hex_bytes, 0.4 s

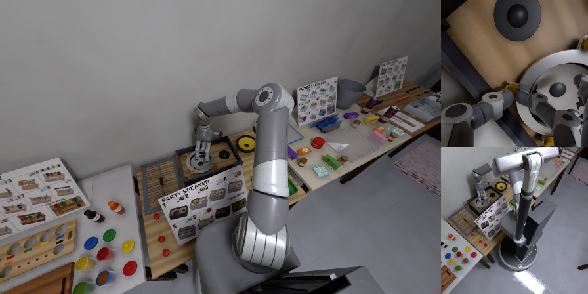R -87 779 653, 0 100 1, -25 0 -97, 2, tips 0 -14 172, 30 95 176, 0 12 175, -30 95 176. Base. Camera 940, 0 77 64, 100 0 0

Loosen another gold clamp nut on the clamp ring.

8027F270A800800800CBF8006398AF80093174E800A93946800931742800800800
